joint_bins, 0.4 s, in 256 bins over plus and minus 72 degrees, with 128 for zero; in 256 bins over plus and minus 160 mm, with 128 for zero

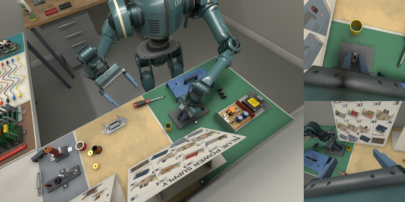R joints 16 45 19 129 -106 93 -5, 432 -294 257, 63 43 -64, 57 -82 1, 110. L joints 65 10 -75 72 -108 70 -23, 517 -67 35, 6 -39 -92, -99 -17 0, 19. Torso joints 442. Base. Camera 800 -251 747, -52 8 -85, 31 95 -9

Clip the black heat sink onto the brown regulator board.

128 128 128 128 128 128 128 255 132 134 131 131 132 132 126 0 128 128 128 128
